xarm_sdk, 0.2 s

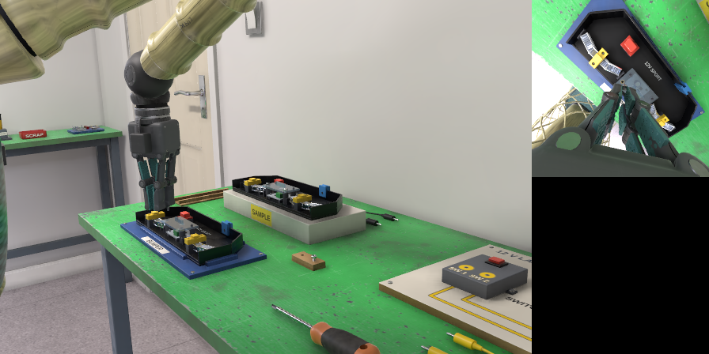R 466 85 89, 0 0 -100, 50 -87 0, 8. Camera 107 -867 350, 52 83 -22, 84 -54 -4
arm.set_servo_cartesian([465.8, 84.7, 88.7, -179.9, 0.2, 30.1])
arm.set_gripper_position(59)

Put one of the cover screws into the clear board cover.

arm.set_servo_cartesian([465.2, 86.5, 79.7, -179.8, 0.1, 30.0])
arm.set_gripper_position(0)
